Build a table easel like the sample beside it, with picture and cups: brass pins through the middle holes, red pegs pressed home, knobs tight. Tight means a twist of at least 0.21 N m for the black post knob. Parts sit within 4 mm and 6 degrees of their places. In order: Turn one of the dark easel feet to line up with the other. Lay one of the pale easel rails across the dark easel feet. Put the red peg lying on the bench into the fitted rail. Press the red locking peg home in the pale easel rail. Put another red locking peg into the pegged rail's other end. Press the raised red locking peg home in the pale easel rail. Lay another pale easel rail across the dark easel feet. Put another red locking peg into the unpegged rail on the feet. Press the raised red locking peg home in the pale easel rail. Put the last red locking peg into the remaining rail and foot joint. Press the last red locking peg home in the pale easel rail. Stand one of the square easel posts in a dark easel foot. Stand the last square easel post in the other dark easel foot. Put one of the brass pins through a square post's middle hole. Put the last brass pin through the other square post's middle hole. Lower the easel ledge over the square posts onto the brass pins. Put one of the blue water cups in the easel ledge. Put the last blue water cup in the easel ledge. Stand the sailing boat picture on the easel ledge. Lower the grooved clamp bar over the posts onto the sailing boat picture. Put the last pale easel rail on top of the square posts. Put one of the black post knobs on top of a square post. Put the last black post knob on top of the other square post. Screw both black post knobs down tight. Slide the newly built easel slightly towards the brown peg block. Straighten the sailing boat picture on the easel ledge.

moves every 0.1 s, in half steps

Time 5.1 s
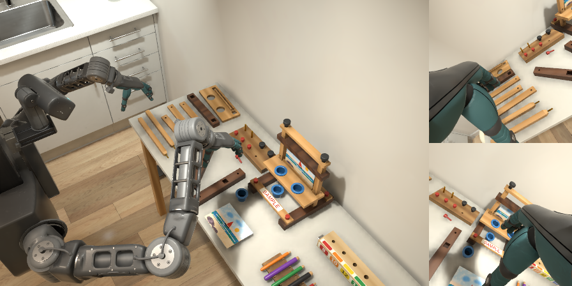C547 R494760477500600500584500554096t515488623i521606624m504606625r487607622e461746379 L412770556500600500416500446096t515512623i521394624m504394625r487393622e319769571

hold
R500496500 L500498500
R500490500e500490500 L500490500e500490500
R500478500e500478500 L500478500e500476500
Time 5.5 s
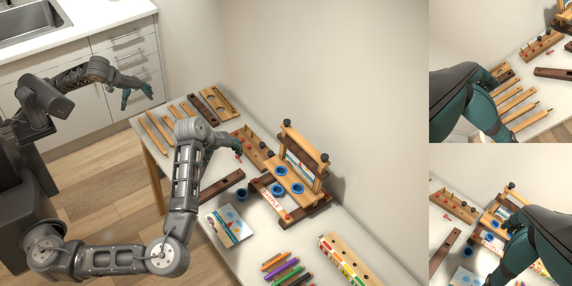C547 R493759477500600500584500554096t515488623i521606624m504606625r487607622e461745379 L412769555500600500416500446096t515512623i521394624m504394625r487393622e319768571

R500468500e500466500 L500466500e500466500
R500458500e500460500 L500458500e501460499
R500450500e500454503 L500450500e503454500
R500450500e500454503 L500452500e503456500
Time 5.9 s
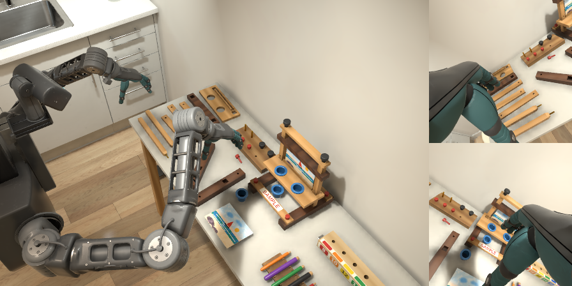C547 R494749477500600500584500554096t515488623i521606624m504606625r487607622e461737379 L412759555500600500416500446096t515512623i521394624m504394625r487393622e320760571

R500454500e499456501 L500454500e503458500
R500462500e500462500 L500462500e500464500
R500464500e500462500 L500462500e500462500
R500464500e500462500 L500462500e500462500
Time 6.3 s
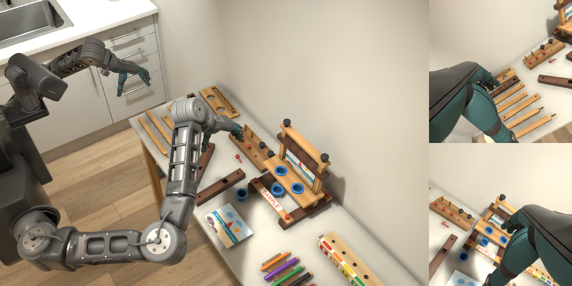C547 R494741477500600500584500554096t515488623i521606624m504606625r487607622e461728379 L412750555500600500416500446096t515512623i521394624m504394625r487393622e320751571

R500462500e500464500 L500464500e500462500
R500462500e501464501 L500464500e500464500
R500460500e500460500 L500460500e500460500
R500460500e500460500 L500460500e500460500
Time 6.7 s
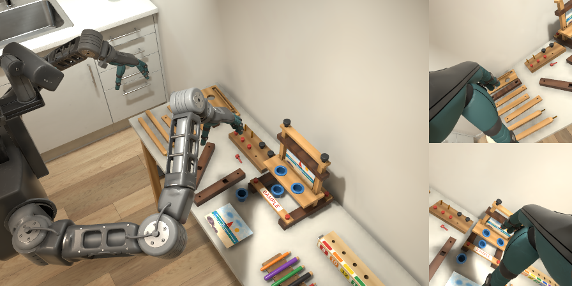C547 R494732477500600500584500554096t515488623i521606624m504606625r487607622e461720379 L412742555500600500416500446096t515512623i521394624m504394625r487393622e320743571

R500462500e500462500 L500462500e500460500
R500464500e500462500 L500464500e500462500
R500464500e500464500 L500464500e500464500
R500464500e500464500 L500464500e500464500
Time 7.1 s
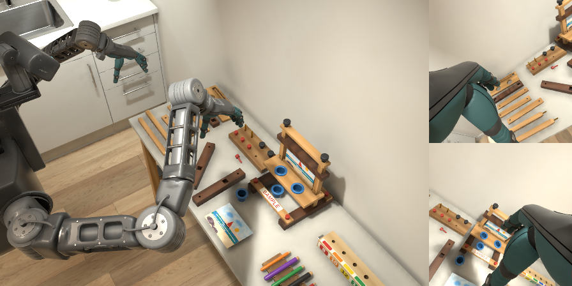C547 R494724477500600500584500554096t515488623i521606624m504606625r487607622e461712379 L412734555500600500416500446096t515512623i521394624m504394625r487393622e320735571

R500464500e500464500 L500462500e500464500
R500466500e500464500 L500464500e499464499
R500462500e500460500 L500462500e499460499
R500456500e500456500 L500458500e500456500
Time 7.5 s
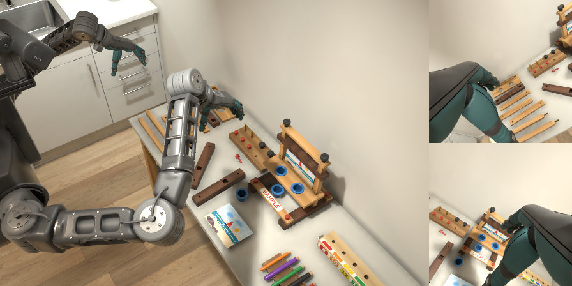C547 R494716477500600500584500554096t515488623i521606624m504606625r487607622e461704379 L412726555500600500416500446096t515512623i521394624m504394625r487393622e320727571

R500456500e500456500 L501458501e500458500
R500462500e500458500 L500462500e497458500
R500470500e500464497 L500470500e494462500
R500482500e500476497 L500482500e494474500
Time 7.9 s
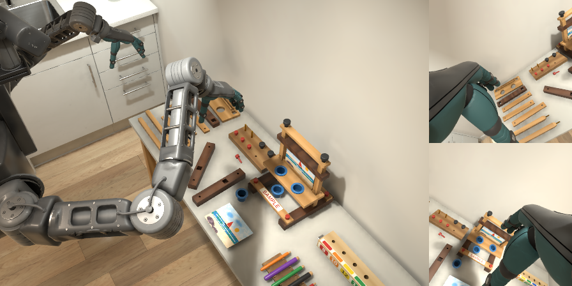C547 R494709477500600500584500554096t515488623i521606624m504606625r487607622e461695379 L413719556500600500416500446096t515512623i521394624m504394625r487393622e319718571

L500492500
hold
R500498500
L500498500
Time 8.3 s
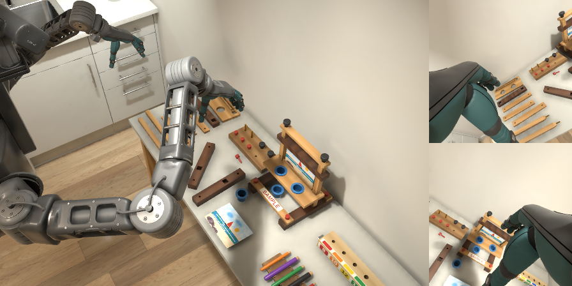C547 R494709477500600500584500554096t515488623i521606624m504606625r487607622e461694379 L413718556500600500416500446096t515512623i521394624m504394625r487393622e319717571

hold
hold
B507500500
B518500500
B531500500
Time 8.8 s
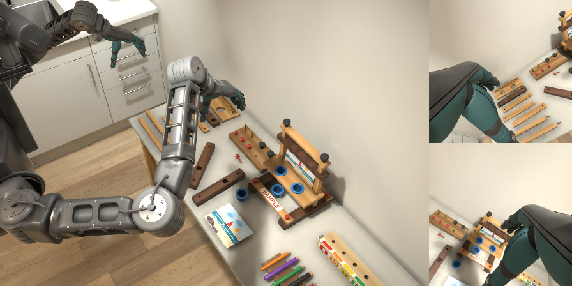C547 R496709478500600500584500554096t515488623i521606624m504606625r487607622e464694381 L415719557500600500416500446096t515512623i521394624m504394625r487393622e322717572

B543500501
B553500501
B560500501
B564500501
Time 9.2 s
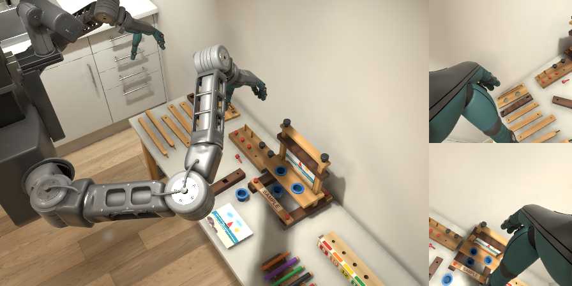C547 R514709490500600500584500554096t515488623i521606624m504606625r487607622e481694392 L432719569500600500416500446096t515512623i521394624m504394625r487393622e339717583

B566500501
B565499500
B561499500
B554500501
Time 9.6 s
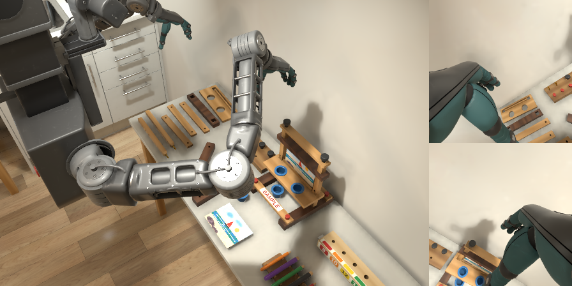C547 R537708505501600500584500554096t515488623i521606624m504606625r487607622e505694407 L456718583500600500416500446096t515512623i521394624m504394625r487393622e362717598

B546500501
B535500501
B523500500
B510500500
